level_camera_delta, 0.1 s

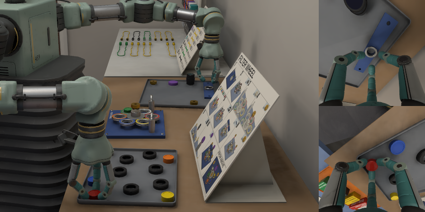R -148 553 953, 0 100 1, 88 0 47, 25, tips 0 -21 146, 18 10 146, -17 10 145. L 209 515 1795, 0 100 0, 56 0 83, 37, tips 0 27 147, 23 -13 146, -22 -13 146. Base. Camera 573, 0 33 94, 100 -1 0

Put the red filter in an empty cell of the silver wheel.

R500500500500500500485t500507497i492495496m507496497 L500500500500500500501t500500500i500500500m500500500 B500500500
